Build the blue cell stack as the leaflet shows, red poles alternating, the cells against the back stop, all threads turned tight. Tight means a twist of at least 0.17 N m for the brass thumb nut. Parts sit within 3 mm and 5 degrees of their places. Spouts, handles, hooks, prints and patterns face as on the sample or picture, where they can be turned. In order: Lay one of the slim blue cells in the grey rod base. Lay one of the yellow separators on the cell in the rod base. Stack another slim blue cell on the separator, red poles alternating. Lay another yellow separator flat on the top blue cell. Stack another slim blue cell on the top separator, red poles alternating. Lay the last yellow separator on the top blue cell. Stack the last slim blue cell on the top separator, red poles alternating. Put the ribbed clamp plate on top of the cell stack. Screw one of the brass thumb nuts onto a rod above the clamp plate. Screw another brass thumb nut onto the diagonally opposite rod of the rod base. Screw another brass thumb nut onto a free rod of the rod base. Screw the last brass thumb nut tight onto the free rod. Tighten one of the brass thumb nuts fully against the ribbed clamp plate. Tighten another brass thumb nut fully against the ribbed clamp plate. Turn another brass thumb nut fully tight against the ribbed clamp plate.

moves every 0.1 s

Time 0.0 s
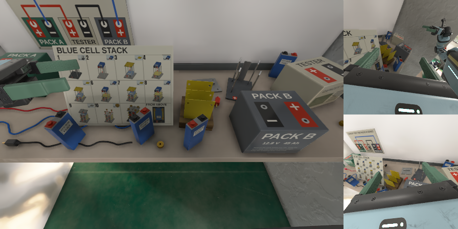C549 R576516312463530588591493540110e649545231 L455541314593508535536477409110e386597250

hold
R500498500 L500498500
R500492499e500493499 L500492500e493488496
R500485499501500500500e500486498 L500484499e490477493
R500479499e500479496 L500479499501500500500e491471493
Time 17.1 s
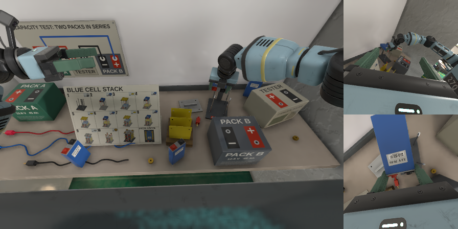C549 R560617391509594532596500471069e593541311 L454547342593508535536477410110e379589265

hold
R500498500502500500500
hold
hold
R500497500502500499500
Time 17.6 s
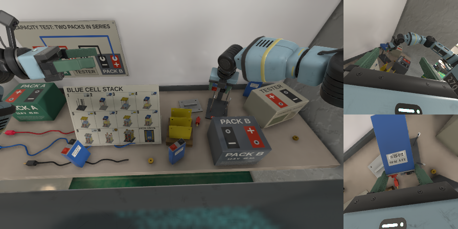C549 R560617392509594532596500471069e593541311 L454547342593508535536477410110e379589265

hold
hold
hold
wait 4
R507501491502499499500e510493497
R513505483503499498500
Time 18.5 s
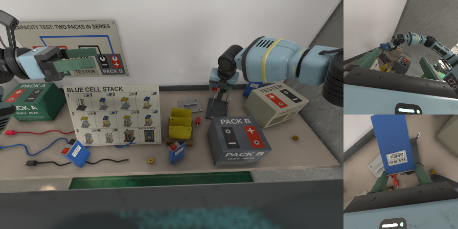C549 R561617390510594533596500472069e595540310 L454547342593507535536477410110e379589265

R515508482503499498500
R511510486
R506513493
R501515498501500499500
R500522500
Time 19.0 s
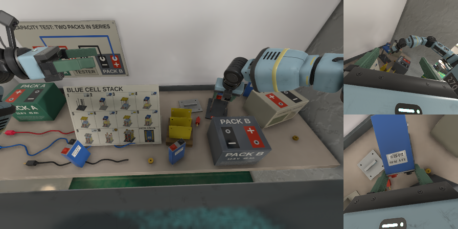C549 R566625384511593535596499473069e601542307 L454547342593508535536477410110e379589265

R501530500
R501539499e491522504
R501541500e489523505
R501541500e488525503
R501538499e489525503
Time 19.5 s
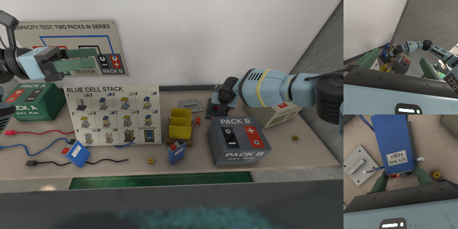C549 R566646384511593534596499473069e596554309 L454547342593508535536477410110e379589265

R501525500e492518502
R501517499e494512502
R502506503
R502502504
hold
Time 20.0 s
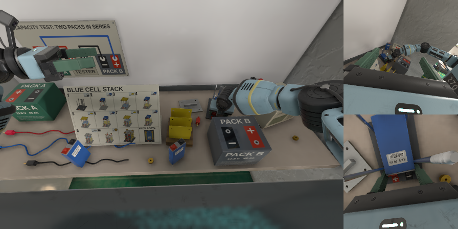C549 R566655385511593535596499473069e593561310 L454547342593508535536477410110e379589265

R501500501500500499516
hold
hold
hold
hold
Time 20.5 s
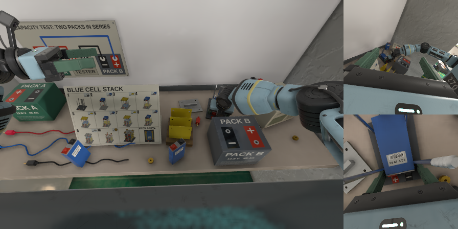C549 R567655385511593534596498473085e592561310 L454547342593508535536477410110e379589266

hold
hold
R498490497
R497480494
R497473493
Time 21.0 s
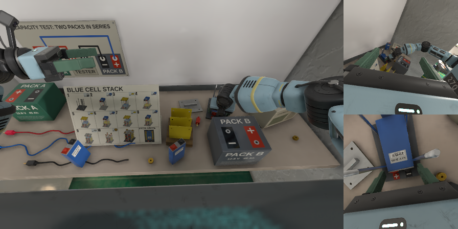C549 R566650383512593535596498473085e595558310 L454547342593507535536477410110e379589265

R498470492
R498460496e513472497
R499452499500500501500e512468496
R499449500e511469495
R499450500
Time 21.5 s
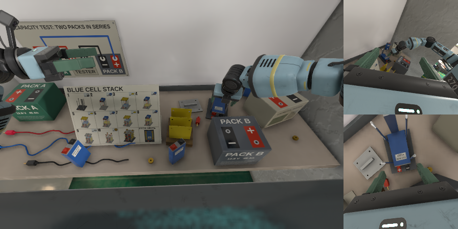C549 R565626382511593535596499473085e602543308 L454547342593507535536477410110e379589266

R500461500
R500472500
R500486500
R500495501
hold
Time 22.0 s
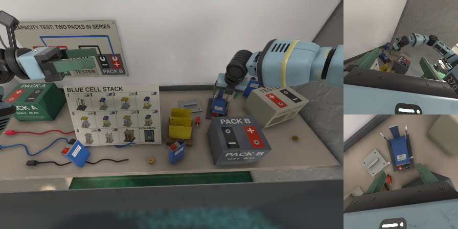C549 R565616382511593535596499473085e604536306 L454547342593507535536477410110e379589265

hold
B500499499
B501495493
B501488481
B502480469
B502474460
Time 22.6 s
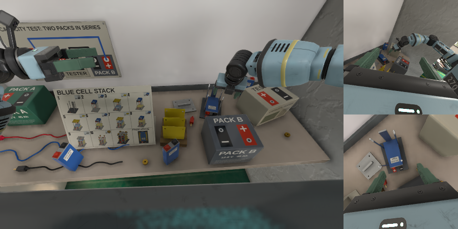C549 R566616382512593535596498473085e605536306 L454547342593507535536477410110e380589266

B503471455
B503471455
B502474461
B501480470
B501489482
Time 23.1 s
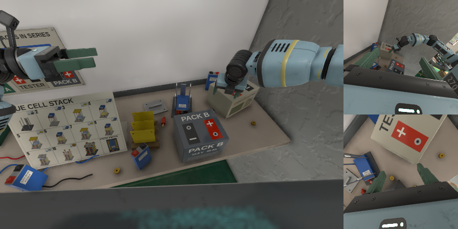C549 R565616382511593535596499473085e603536306 L454547342593508535536477410110e378589265

hold
hold
hold
hold
hold
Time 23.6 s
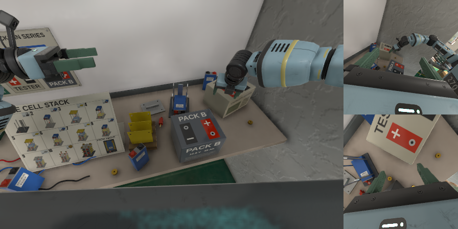C549 R566616382511593535596499473085e604536306 L454547342593507535536477410110e379589266

L501500500
hold
hold
hold
hold
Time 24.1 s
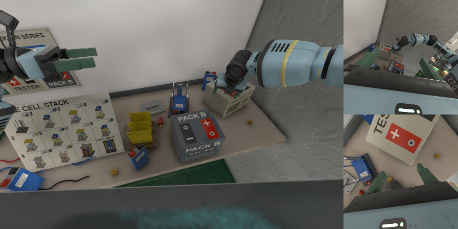C549 R565616382511593535596499473085e604536306 L454547342593507535536477410110e379589265

R495496497502504502525
R489492495503509504500
R484490492505512506500
R481490490506515508500
R479490489506516509500
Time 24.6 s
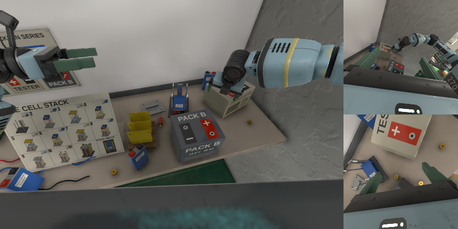C549 R559612378510591540590509457110e605534305 L454547342593507535536477410110e379589265

R478491489506516509500
R477494489506516509500
R477495489505515509500
R478496488505515510500e495497502
R478496488506515510500
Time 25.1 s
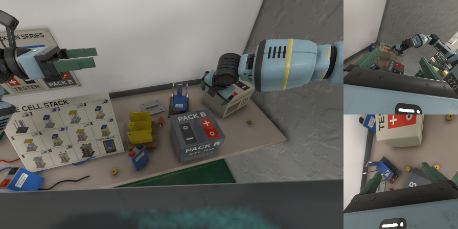C549 R547608372507588548570530435110e604533305 L454547342593507535536477410110e379589265

R477497488506515510500
R477499488505515511500
R478499488505515511500
R477499489505515511500
R477500488505515511500
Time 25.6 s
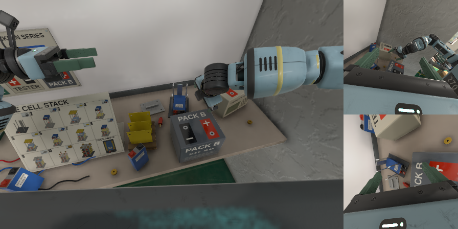C549 R534607366504583556542549423110e600535308 L454547342593508535536477410110e379589266

R478500488505514512500
R478501488505514512500
R478501488505514512500
R477501488505513512500
R477502488504513513500e486509506
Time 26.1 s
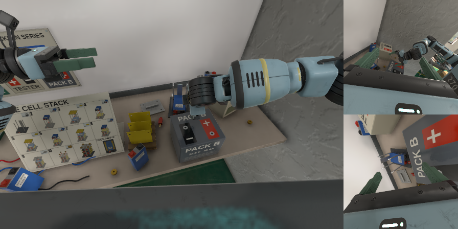C549 R522607359501578563508563422110e594541311 L454547342593508535536477410110e379589265

R478503488504513513500
R478502489505513513500
R478502489505513513500
R478503488504513514500
R477504488504513514500
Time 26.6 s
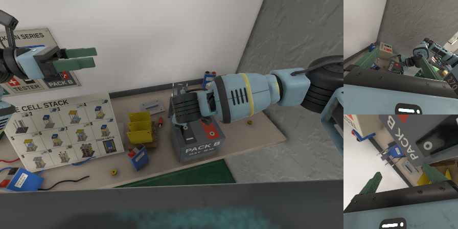C549 R510609352498572569473566430110e586549313 L454547341593507535536477410110e379589265

R477504488504512514500
R478504488504511514500
R478504488504511514500
R478504488504512514500e480517500
R478504488504511515500e480517499
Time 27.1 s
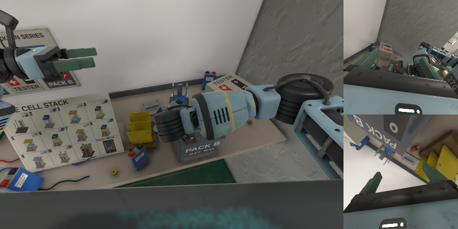C549 R497611346496566575441559445110e575559314 L454547342593508535536477410110e379589265

R478504488504511515500e481519498
R478506488503511515500e480521497
R478505489503510515500
R478505489504510515500
R478505488504510516500
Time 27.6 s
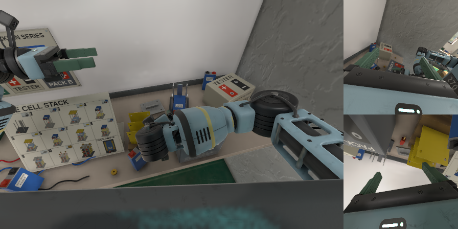C549 R485613339493559581417541463110e564570312 L454547342593508535536477410110e379589265

R478505488503509516500
R479506488503509516500
R479506488503509516500
R479507488503508516500e480517490
R480508489503508515500e482515490
